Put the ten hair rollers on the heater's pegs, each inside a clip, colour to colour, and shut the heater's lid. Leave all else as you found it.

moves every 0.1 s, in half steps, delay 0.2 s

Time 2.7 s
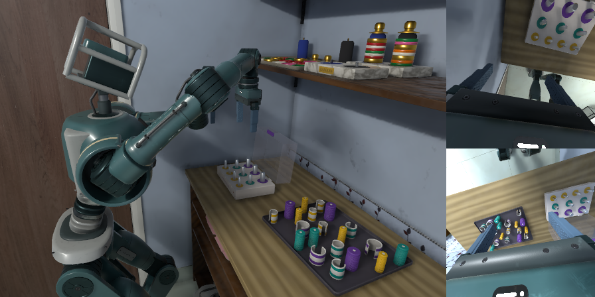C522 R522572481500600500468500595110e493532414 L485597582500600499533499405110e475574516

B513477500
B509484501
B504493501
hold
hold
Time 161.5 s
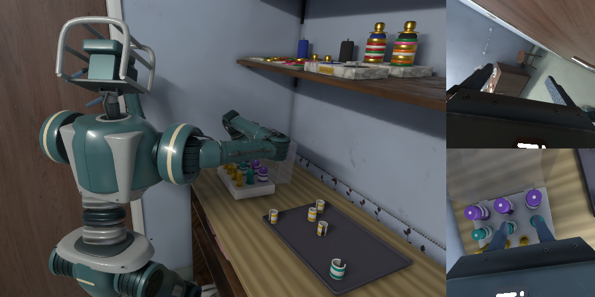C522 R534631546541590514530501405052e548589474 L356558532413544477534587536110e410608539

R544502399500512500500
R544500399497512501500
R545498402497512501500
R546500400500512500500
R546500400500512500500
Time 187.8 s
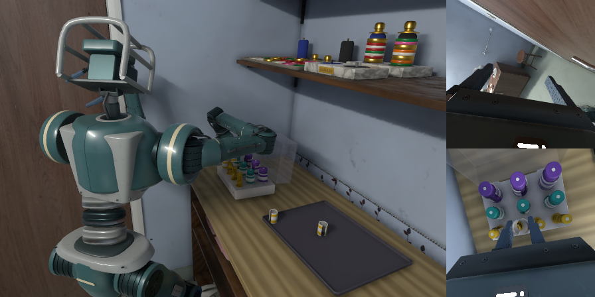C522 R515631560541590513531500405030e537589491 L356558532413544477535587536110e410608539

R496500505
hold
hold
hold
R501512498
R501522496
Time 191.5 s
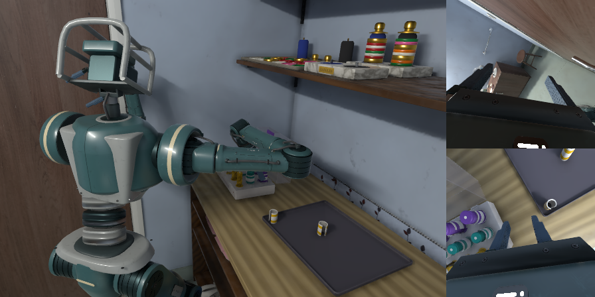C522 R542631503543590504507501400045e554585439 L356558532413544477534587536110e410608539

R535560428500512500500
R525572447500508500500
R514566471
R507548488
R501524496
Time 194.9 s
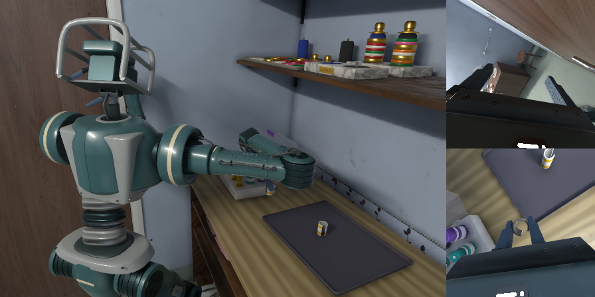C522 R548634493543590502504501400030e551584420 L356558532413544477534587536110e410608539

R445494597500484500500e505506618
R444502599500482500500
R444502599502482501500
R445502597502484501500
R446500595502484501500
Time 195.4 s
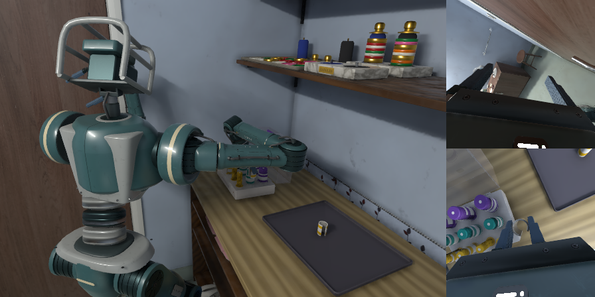C522 R533631520542590508519500402030e554586452 L356558532413544477535587536110e410608539

R448500594501486498500
R452502584501490498500
R464502565
R477500543502498501500
R488500521
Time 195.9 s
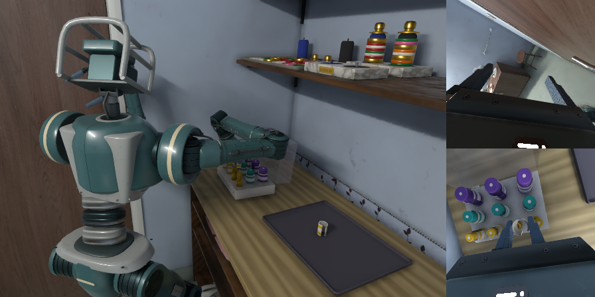C522 R519631544541590513530499405030e546588479 L356558532413544477535587536110e410608539

hold
R500500500
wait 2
R501508496
R502518494
R501522496
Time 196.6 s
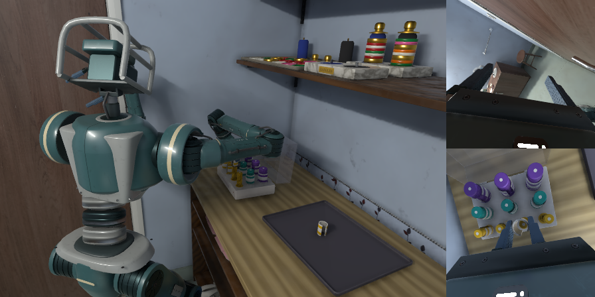C522 R517631548541590514531500405030e543589484 L356558532413544477534587536110e410608539

R501522498
R500530500
R500540500
R500550500
R501556498
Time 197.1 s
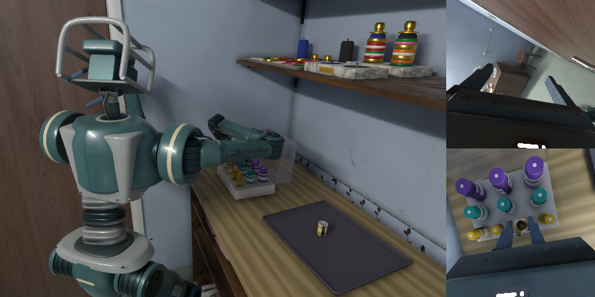C522 R518637547541590513531500405030e543591483 L356558532413544477534587536110e410608539

R500548500
R498534499500500500515
R498516499
hold
hold
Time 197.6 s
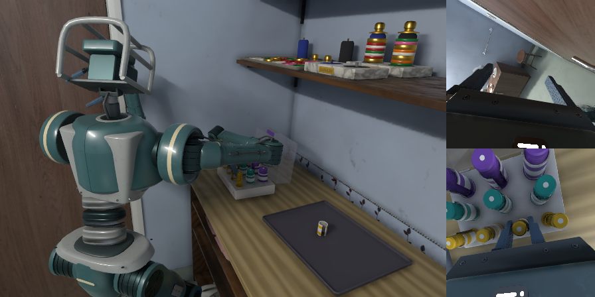C522 R517649547541590513530500405034e542597483 L356558532413544477534587536110e410608539

hold
hold
R500482500e502486501
R502462501e504476500
R502438501
R506422496500498500503
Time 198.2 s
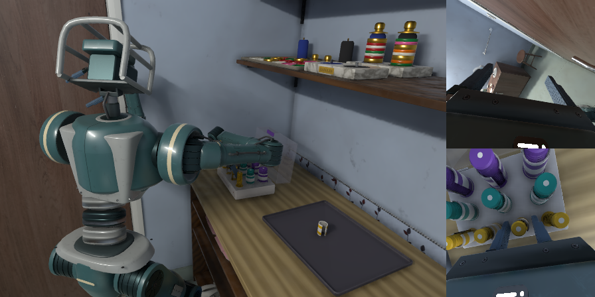C522 R517649547541590513531500405045e543596483 L356558532413544477534587536110e410608539

R529430470
R555454442500496500500
R571476427499492502500
R576488422499488502500
R576496420500482500500
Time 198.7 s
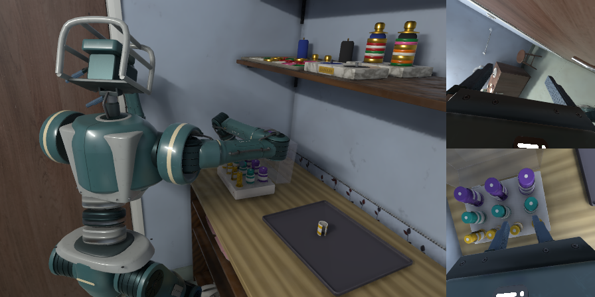C522 R524632541541590514532500405048e548589475 L356558532413544477534587536110e410608539

R576500420500478500500
R576500422500478500500
R576500422500478500500
R576500422500478500500
R578500421500478500500
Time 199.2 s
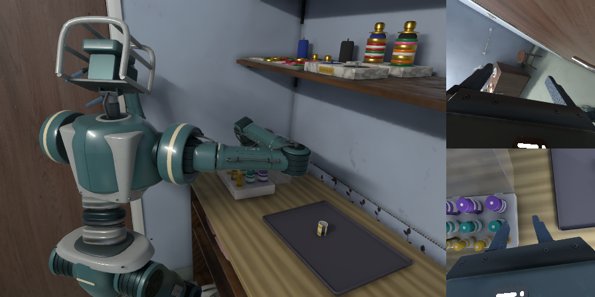C522 R544631520537590521548501412048e554586440 L356558532413544477534587536110e410608539

R577498423501478498500
R577498423501478498500e458488400
R576500420498476499500e454496409
R576502420498476499500
R576506420500478500500
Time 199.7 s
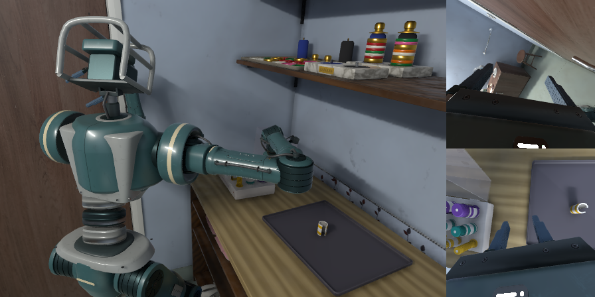C522 R565631498532590529565501424048e546581408 L356558532413544477534587536110e410608539

R576510422500478500500
R573524423499478497500
R568540430499480497500e480510475
R555560442500484500500
R540574458500488500500
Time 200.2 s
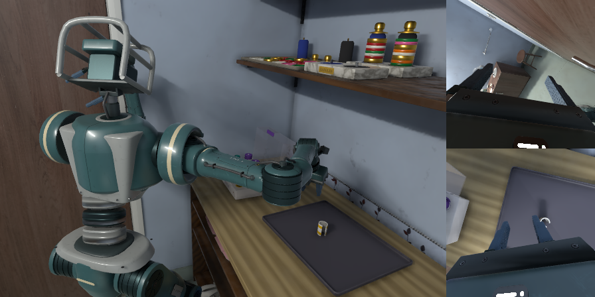C522 R584633477525590535580501440048e535579392 L356558532413544477534587536110e410608539

R522566476
R508546490
R501524496
hold
R499500502
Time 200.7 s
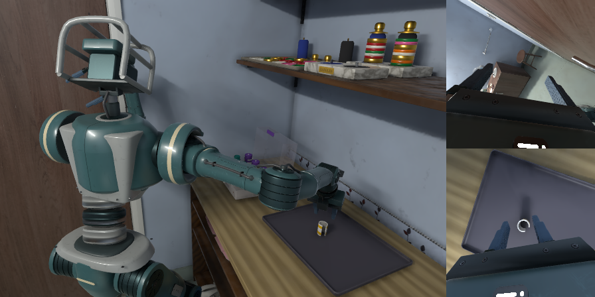C522 R594649467522590537585501447048e535581391 L356558532413544477534587536110e410608539

hold
hold
hold
R501512498
R500524496
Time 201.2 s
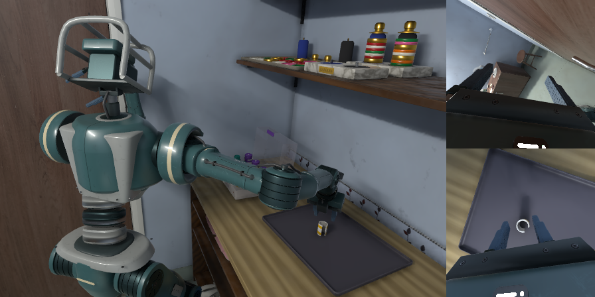C522 R594650467522590537585501447048e535581392 L356558532413544477534587536110e410608539

R500538496
R501544498501498498492e505510504
R500538500
R500526500500500500500
R500514500
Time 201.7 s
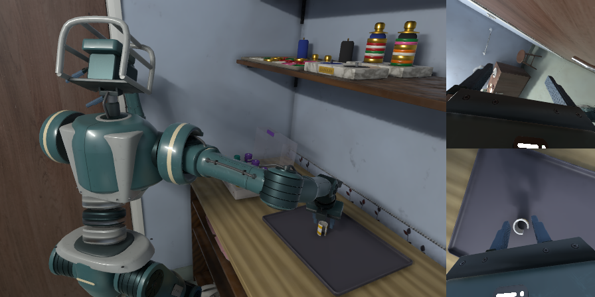C522 R594659467523590537585500447041e536582393 L356558532413544477535587536110e410608539

hold
hold
R500500500500500500487
hold
hold
hold
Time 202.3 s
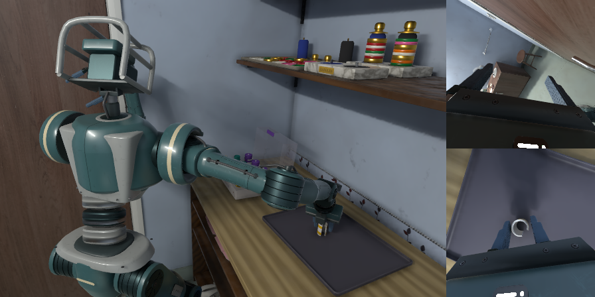C522 R594661467522590537585500447039e537583394 L356558532413544477534587536110e410608539

hold
R500500500500500500495
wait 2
R500486500
R500470500
R497446503
R491424507500504500500
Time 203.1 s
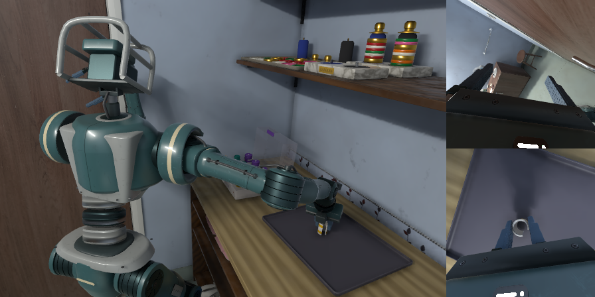C522 R594659467522590537585500447030e537583393 L356558532413544477534587536110e410608539

R480410518500508500500e485492483
R469410531500512500500e492494493
R455422545500516500500e500494500
R441442557499520502500e513494516
R431460566499522502500e522494526
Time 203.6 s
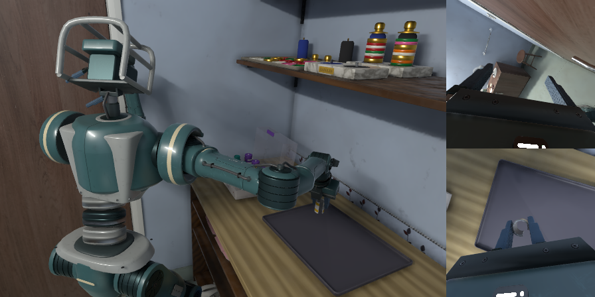C522 R589638471526590535581500441030e534580390 L356558532413544477534587536110e410608539

R426478568499524502500e530500538
R423490571502524501500e536504546
R421498570502522501500e541506561
R421502570500522500500
R423502571499524502500
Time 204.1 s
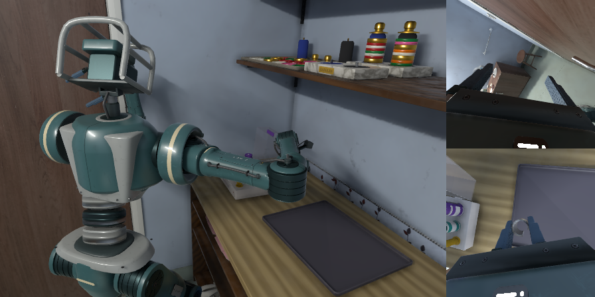C522 R570630489532590529567500426030e540580398 L356558532413544477534587536110e410608539

R423502571499524502500
R424502569500524500500
R424502569500524500500
R421502570500524500500
R423502571500522500500e510512635
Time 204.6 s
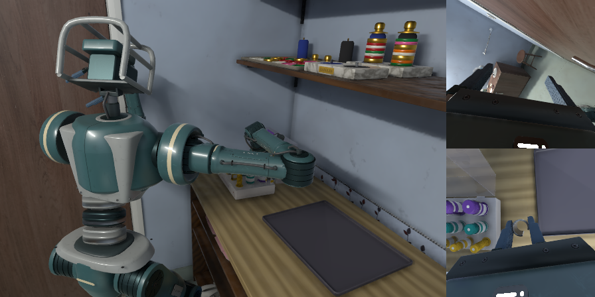C522 R549631508538590521549500413030e552583423 L356558532413544477535587536110e410608539

R424500569500520500500e497508630
R427498566502516501500
R431502561501510503500
R448502546
R464500531500502500500
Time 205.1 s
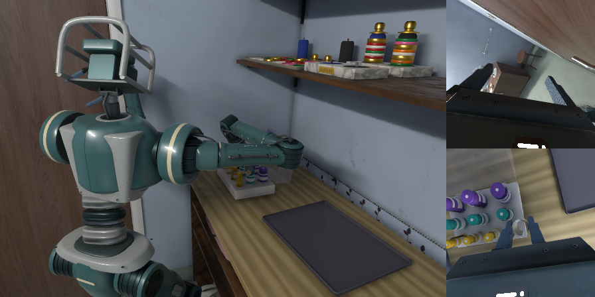C522 R529631527541590514533500406030e553587458 L356558532413544477534587536110e410608539

R483500515
R496500505
hold
hold
R503512499
R504522500
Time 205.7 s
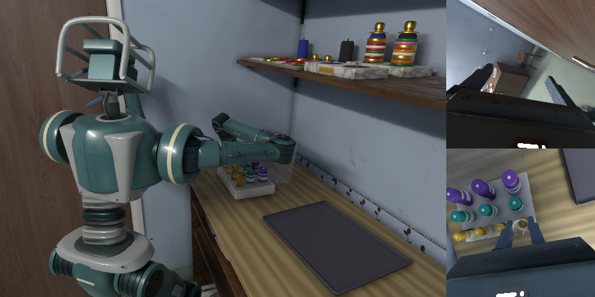C522 R522631533541590514531500405030e550589470 L356558532413544477534587536110e410608539

R503524499
R500520500
R500528500
R500540500
R500550500
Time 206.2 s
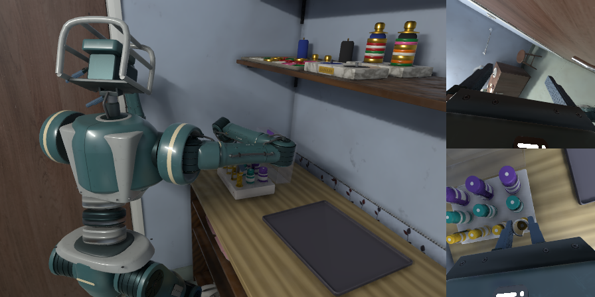C522 R523636533541590514531500405030e550591469 L356558532413544477534587536110e410608539

R498556499
R498550499
R500534500500500500515
R501516498
hold
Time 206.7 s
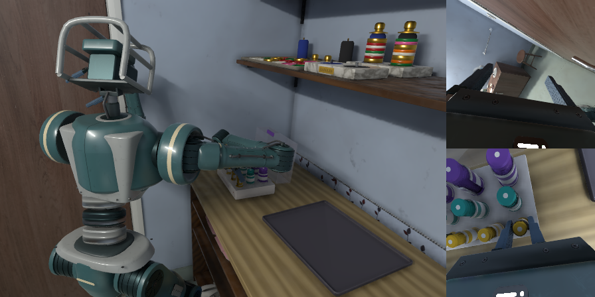C522 R523649533541590514531500405030e549596469 L356558532413544477534587536110e410608539

R500500500
hold
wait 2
R500482500
R500460500500500500531
R502432501e503466503
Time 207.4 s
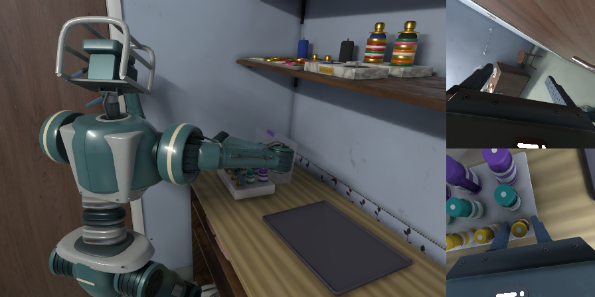C522 R523650533541590514531500405045e549596469 L356558532413544477534587536110e410608539

R502410505501500498500
R507398516502500494500
R512400530504500489500e494446528
R522410554505500483500e485432537
R530424572505500481500e475428546
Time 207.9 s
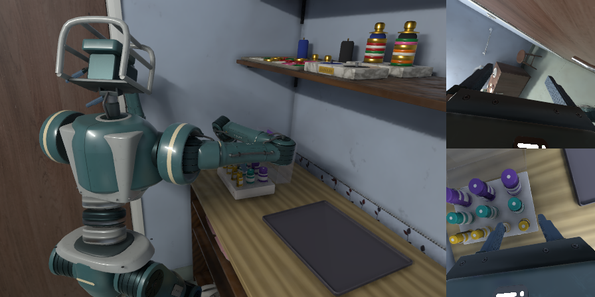C522 R523631534542589514531500405075e549589470 L356558532413544477534587536110e410608539

R537442587506500479500e470442550
R539454597508500480500e466464553
R538462601508500480500e464480555
R539464599508498480500e458482557
R536466596507498481500
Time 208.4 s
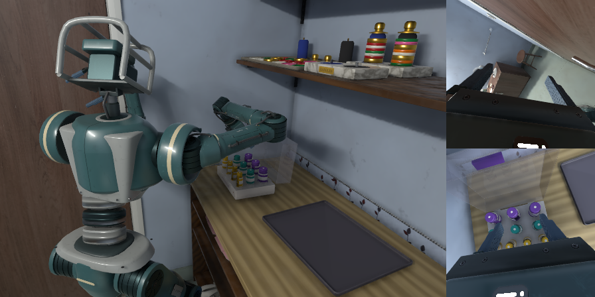C522 R531612554557580518531500405076e543573482 L356558532413544477534587536110e410608539

R532468588506500485500
R525478568504500491500
R517486545
R508494523503498499500
hold
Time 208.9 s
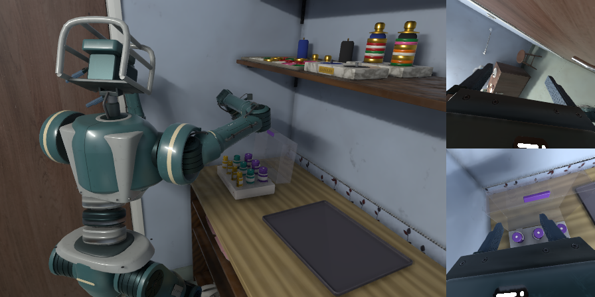C522 R540603577567571521531500405076e532569496 L356558532413544477535587536110e410608539

hold
hold
hold
B499499500
B493495500
B483487500
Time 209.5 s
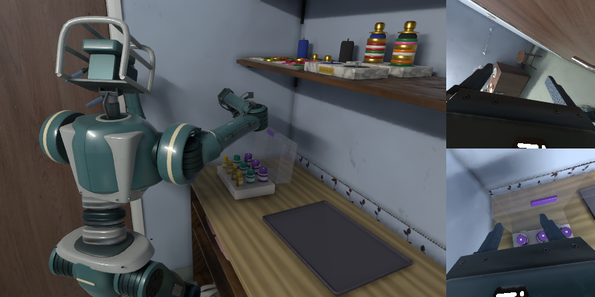C522 R541602580568570523531500405076e530569497 L356558532413544477534587536110e410608539

B474480499
B472479499
B477483500
B488491500
hold
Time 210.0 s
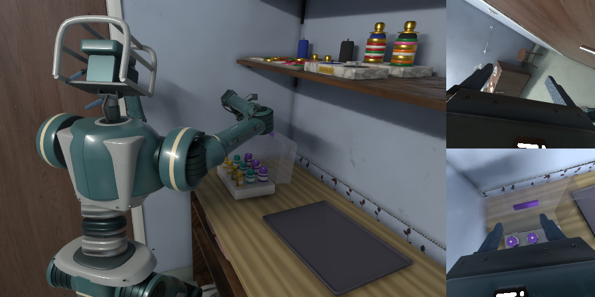C522 R546602568568570523531501405076e535569486 L360558520413544477534587536110e414608528

hold
hold
hold
hold
hold
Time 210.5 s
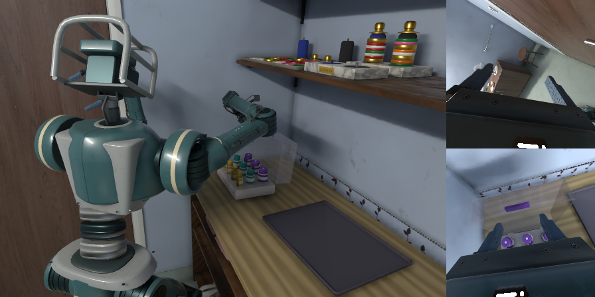C522 R547602565568570523531500405076e536569482 L361558517413544477535587536110e415608524

R513500505
R527502513
R542504519
R548506521
R538512517
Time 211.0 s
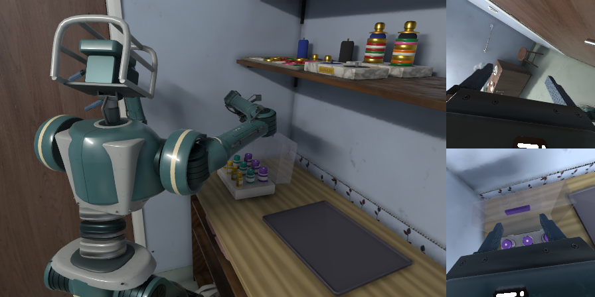C522 R550602566568570523531501405076e536570483 L361558517413544477535587536110e415608524

R522516511
R509512504
hold
hold
R500498500500500500480
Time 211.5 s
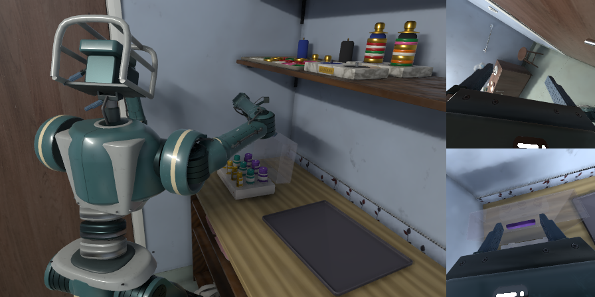C522 R558605569567570522531500405076e535572484 L361558517413544477535587536110e415608524

hold
R499500502
hold
R500500500500500500494
hold
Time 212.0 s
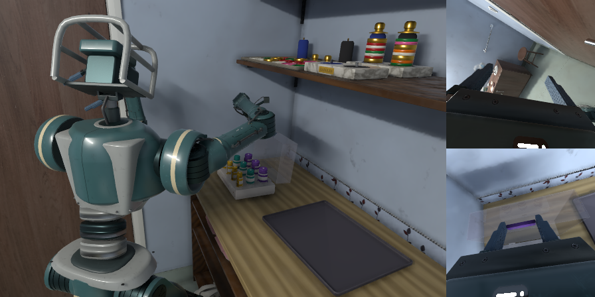C522 R558605570567570523531500405060e535572484 L361558517413544477535587536110e415608524

hold
R487500495
R474498490
R455498484499500504500
R443502480498498506500
R430508477498498506500
R420514473498498506500
